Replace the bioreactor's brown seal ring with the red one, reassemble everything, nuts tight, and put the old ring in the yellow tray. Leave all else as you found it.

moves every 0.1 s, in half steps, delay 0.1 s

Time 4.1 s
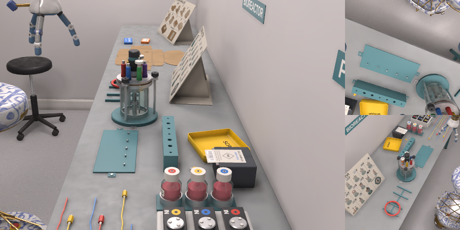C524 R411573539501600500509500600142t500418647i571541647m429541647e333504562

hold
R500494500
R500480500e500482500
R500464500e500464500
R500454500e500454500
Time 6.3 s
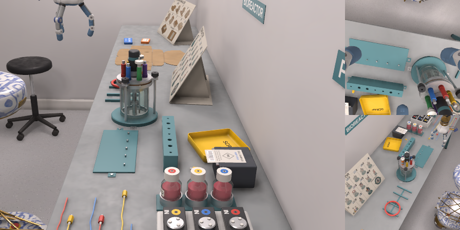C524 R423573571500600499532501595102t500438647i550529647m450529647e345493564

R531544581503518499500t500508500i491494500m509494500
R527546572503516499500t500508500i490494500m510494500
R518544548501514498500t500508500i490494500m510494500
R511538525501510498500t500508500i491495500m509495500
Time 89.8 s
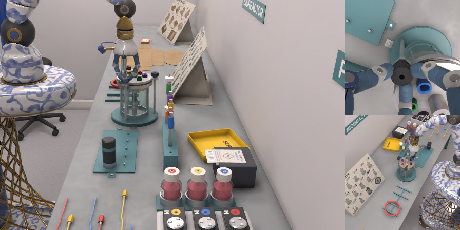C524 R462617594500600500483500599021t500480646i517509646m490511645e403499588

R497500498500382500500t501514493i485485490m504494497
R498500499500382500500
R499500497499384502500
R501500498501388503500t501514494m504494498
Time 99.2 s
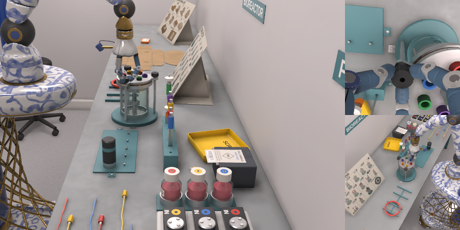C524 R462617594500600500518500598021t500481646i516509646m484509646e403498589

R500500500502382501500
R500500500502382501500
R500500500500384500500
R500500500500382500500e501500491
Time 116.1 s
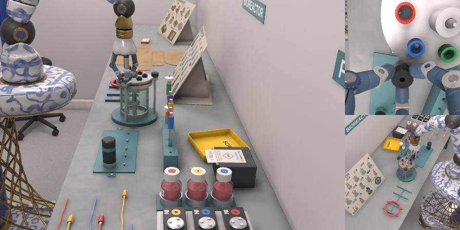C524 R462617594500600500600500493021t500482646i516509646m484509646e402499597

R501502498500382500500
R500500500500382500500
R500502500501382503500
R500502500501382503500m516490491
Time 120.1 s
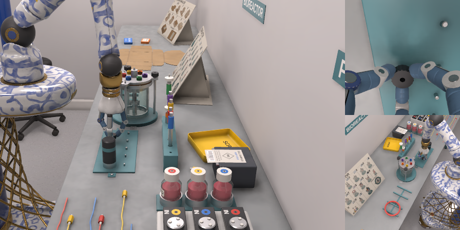C524 R454658555500600500584500445021t500482646i516509646m484509647e434521580

Rt500509496i489494495m511493495
hold
hold
hold
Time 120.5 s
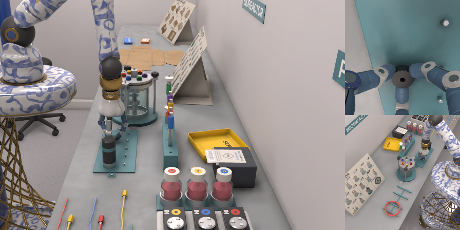C524 R454659555500600500583500445021t500482646i516509646m483509647e434521579

Rt500507497i492495496m509494496
Rt500502499i497498499m503498499
Rt500499500i501500500m499500500
Rt500499500i501501500m499501500
Rt500498500i501501500m498501500
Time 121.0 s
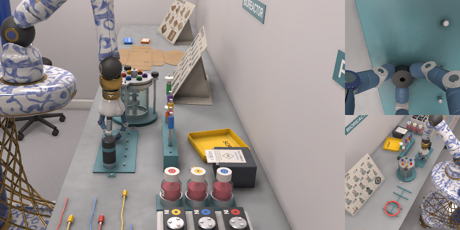C524 R454659555500600500583500445024t500480646i517509647m482510648e434521579

Rt500498500i502501500
Rt500496500i503502500m497502500
Rt500497500
Rm498502499
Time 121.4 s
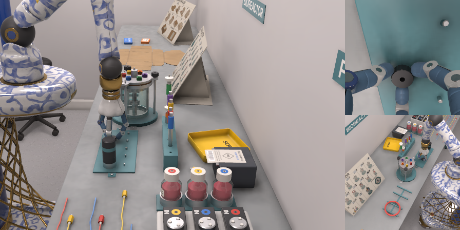C524 R454659555500600500584500445030t500477646i520511647m480511647e434521579

Rm499501499
hold
hold
R500472500500508500500m501500500
R502442504500520500500
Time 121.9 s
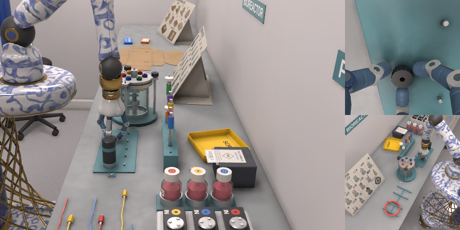C524 R454659555500600500583500444032t500476646i521512647m479512647e433520581

R510418518498550499500
R522408537498580499500
R535408554499596502500
R543416565499600502500
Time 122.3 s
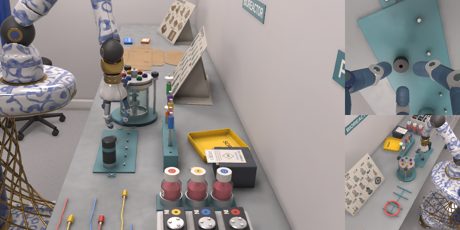C524 R457641561501600500553500415032t500476646i521512647m479512647e423512598

R547424573497600501500
R550430579498600499500
R552436585500598500500
R553440586500598500500e477524582
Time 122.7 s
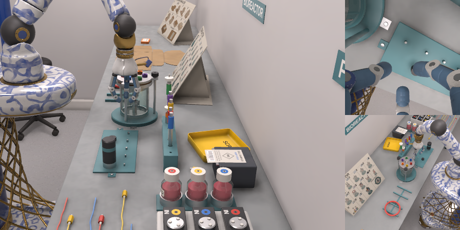C524 R467625577500600500483500401032t500476646i521512647m480512647e415511616

R557446588498600499500
R558450591498600499500
R558456593500600500500
R558466593501598498500
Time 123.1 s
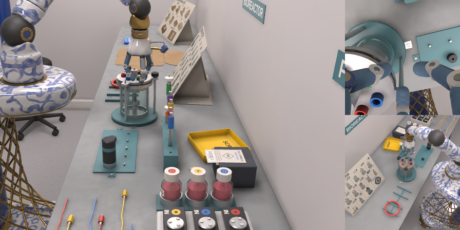C524 R478613596500600499422499437032t500476646i521512647m480512647e412519632

R553484586499588497500
R545500573500574500500
R527518544500552500500
R513528517501532498500
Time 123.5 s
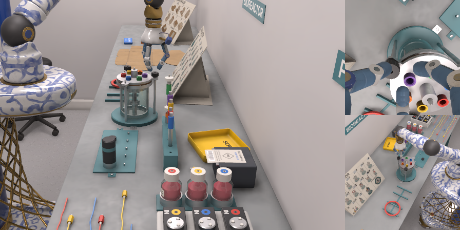C524 R488611613499600499400499492032t500476646i521512647m480512647e414529640

R502520504
hold
R500500500500500500500
hold
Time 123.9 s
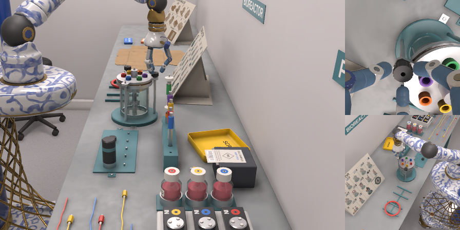C524 R488614614500600500400500501032t500476646i521512647m480512647e415530641

hold
R500508500500530500500e502516513
R497516501500556500500e503526518
R497514501500542500500e502518513
hold
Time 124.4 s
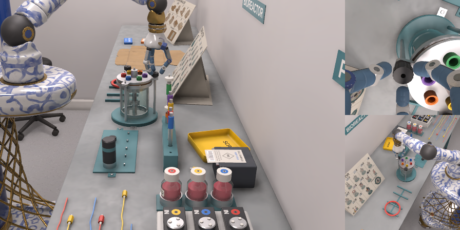C524 R488617614499600500403499526032t500476646i521512647m480512647e415534643

hold
R500500500500500500500
Rt500503500i497499500m502498500
R500502500t500505500i495498500m504497500
R500504500
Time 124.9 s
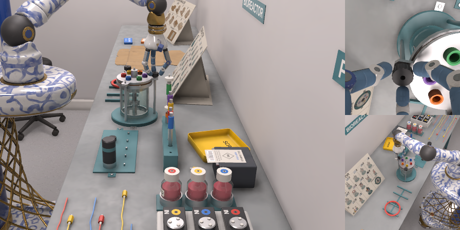C524 R488617614500600500404500528028t500478646i519511647m481511647e415534643

R500506500t500505500i495497500m504498500
R500506500t500505500i500499500m501500500
Rt500506498i492495496m508495496
R499504502t500512494i483490490m517490491
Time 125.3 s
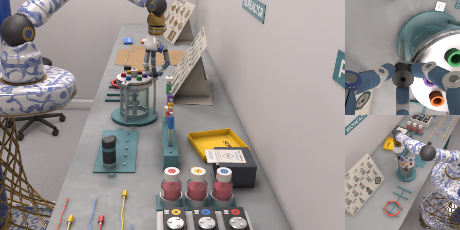C524 R488618614500600500404500528023t500482647i517510647m483510647e416534643

R499502502t500517490i476486484m523486485
R499502502500498500500i477487486
R500500500500490500500m521488487
R500500500500478500500
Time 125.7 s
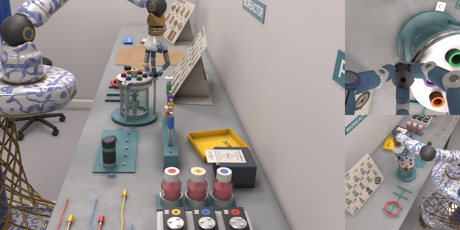C524 R488618614500600500403500525020t500482646i516509646m484509646e415534643

R500500500500468500500
R500500500500462500500t500514493i480488488m519490489
R499500502500460500500t500516492i479486487m522490487
R501500503502458501500i481484487m524492487
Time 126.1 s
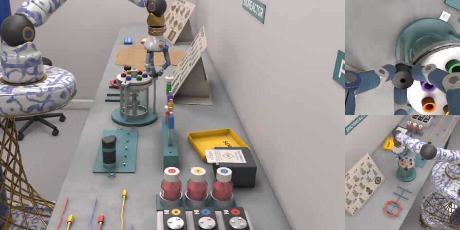C524 R488618614500600500400500500020t500483646i513512646m482506646e415532642

R501500503502458501500
R500500504500458500500i484481488m526495487e500494496
R499500502500458500500i485479487m526496487
R500500500500458500500i485477487m525499488
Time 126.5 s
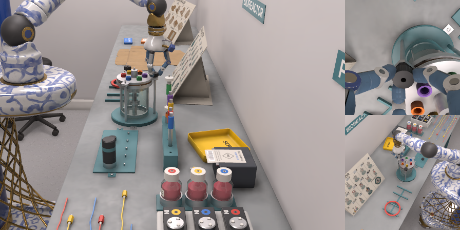C524 R488618614500600500405500470020t500483646i512515646m483503645e415530640

R500500500500458500500
R501500498500462500500i486474486m525503488
R501500498500476500500i487472486
R501500498500490500500i488471486m526505489
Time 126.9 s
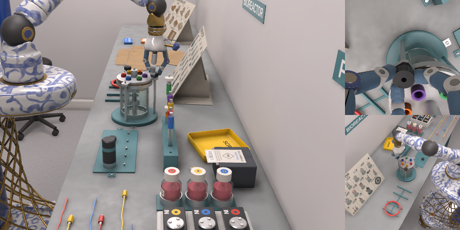C524 R488618614500600500415500448020t500483646i512516646m483502645e415528638

hold
R501500498t499516491i488470485m526506488
R501500498500496500500
R502500497500482500500t499516492i484474485m523502489
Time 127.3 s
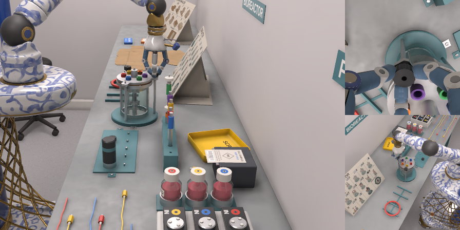C524 R487618615500600500416499446020t500483645i520509647m489510644e415527638

R506500494500468500500i480478485m518498491
R507500492500462500500t500515492i477481485m514495492
R504500493500464500500i474488486m511489493e502494492
R504498493501476498500t500514493i473492487m510486493e502498497
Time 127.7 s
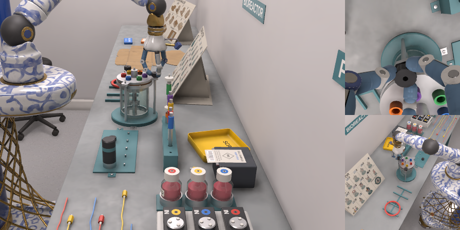C524 R487618615500600499432499427021t500484645i522501646m492516644e415526637

Ri473493487m510486493e502500497
R505500496500500500500i473493487m511485492
hold
Ri474493486m513485490
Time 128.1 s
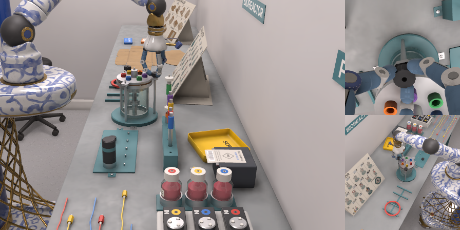C524 R488618614500600500435500424020t500483645i520504646m488513645e416526636

R502500497500496500500t501514493i476493488m514485491
R502500497500474500500t501513493i477494488m513486491
R501500498500446500500t501512494i478494489m513487492
R501500498500416500500t501512494i479494489m513488492
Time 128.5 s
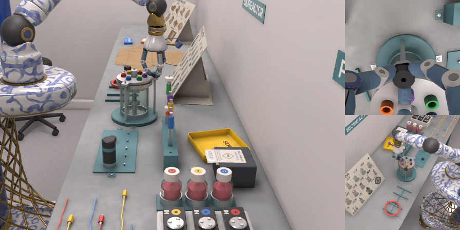C524 R488618614500600500452499412020t500483646i517508646m485510646e416524634

R500502500502396501500t501510496i483494492m512491494
R500502500502388501500t501511495i482493491m514491493e503478472
R500500500502386501500t501512494i482492490m515491492
R500502500500386500500t501512494i482493491
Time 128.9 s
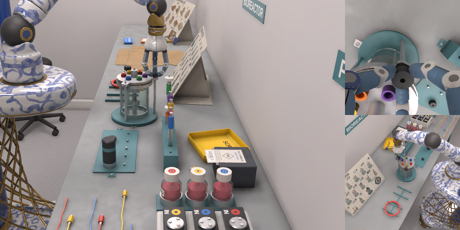C524 R488618614500600500529500404021t500482646i516509646m483509646e417519628

R500502500500386500500t501512494
R500502500502386501500t501511494
R500502500502386501500e505486468
R500500500502386501500
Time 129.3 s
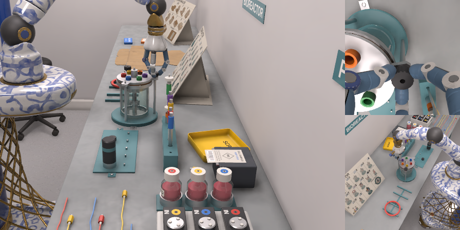C524 R488618614500600500591500458021t500482646i515509646m483509646e417515621

R500502500502386501500
R500502500502386501500
R500502500502386501500t501512495i484493492m517494493e508492472
R502502501502386501500
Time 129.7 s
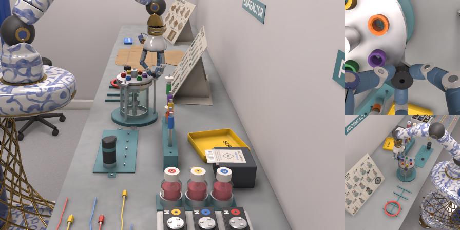C524 R488618614501600500592499539021t500482646i515509646m482508646e418513614

R502502501501384503500
R502502501499384502500
R502502501502386501500
R502502501502386501500
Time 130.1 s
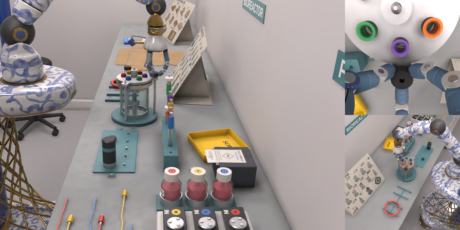C524 R488618614500600500532500595021t500481646i516508646m483509646e420511607

R502502501502386501500e506498478
R501502503502386501500
R502502504499386502500
R502502504499386502500
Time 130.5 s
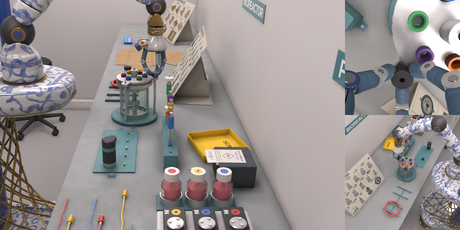C524 R488617614500600500450500587021t500482646i516508646m484509646e421511602

R501502503502386501500t501512494i482495491m514493493
R501502503502386501500
R500502504502388501500
R500502504502404501500
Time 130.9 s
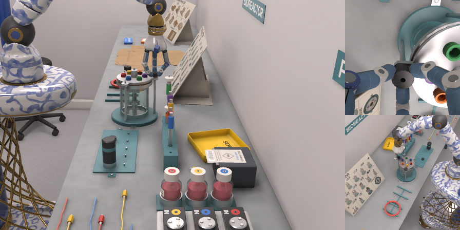C524 R488617614500600500402500522021t500482646i517509647m484509646e422511595

R500502504500426500500
R500502504500458500500t501511495i481494490m514492493
hold
hold
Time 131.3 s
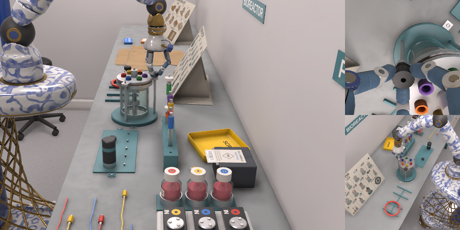C524 R488617614500600500401500487021t500483645i517509647m484510646e423511592

hold
R500500500500500500500
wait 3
R500500500500500500500
hold
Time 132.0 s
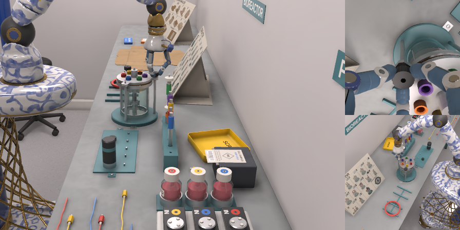C524 R488617613500600500401500486021t500483645i516510646m484510646e423511592

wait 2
Rt501507497i486496494m510494496
R499500502500502500500t500502499i496499498m503498499
R500500504t500499500i501500500m499500500
Rt500499500i501501500m499501500e503502495
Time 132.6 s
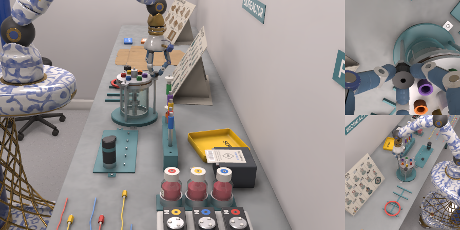C524 R488617614500600500401500487023t500482646i518510647m483510646e423511592

Rt500498500i501501500m498501500
Rt500498500m498501500
Ri500501499
hold
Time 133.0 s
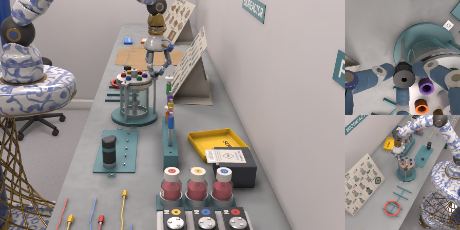C524 R488617614500600500401500487028t500479646i520511647m481511646e423511592

R498500499500506500500
R500496500500526500500
R500494500500550500500
R501492498500582500500
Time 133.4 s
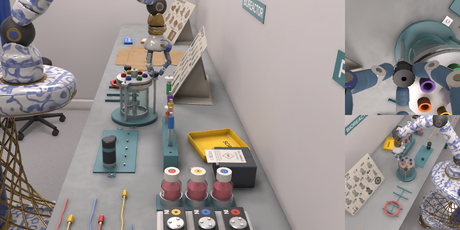C524 R488617614500600500400500505028t500479646i520512646m481511646e423511593

R501494498498608499500
R500496500498620499500
R500498500500622500500t500499500i501500500
R500498500500622500500m499500500
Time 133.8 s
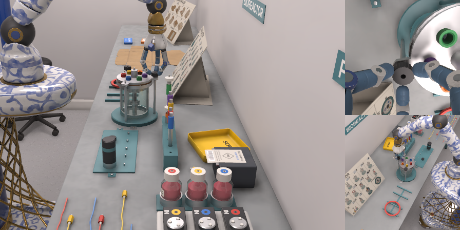C524 R488616614500600500437500578028t500479646i520512646m481511646e421510598

R500500500498620499500t500499500
R500500500498620499500t500499500
R498500499500622500500t500499500
R498500499500622500500
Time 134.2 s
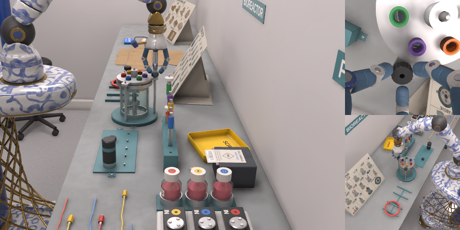C524 R488616614500600500521500598030t500477646i520512646m480511646e420510603

R500500500498622499500
R500500500498622499500
R500500500500622500500e493508535
R500500500500622500500
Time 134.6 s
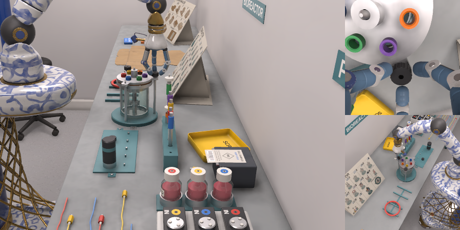C524 R488616614500600500590500545030t500477646i520512646m480511646e419511609

R500500500498622499500
R501500498498620499500t500499500
R498500499498620499500
R500500500498622499500
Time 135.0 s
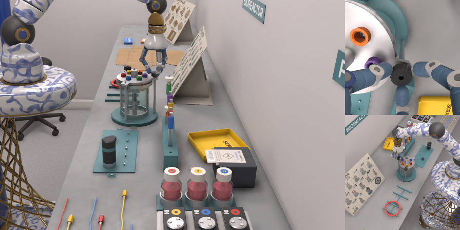C524 R488616614500600500591500459031t500476646i520512646m480511646e418513616

R500500500499622497500e493514538
R500500500501622498500
R500498500500622500500
R500500500498620499500
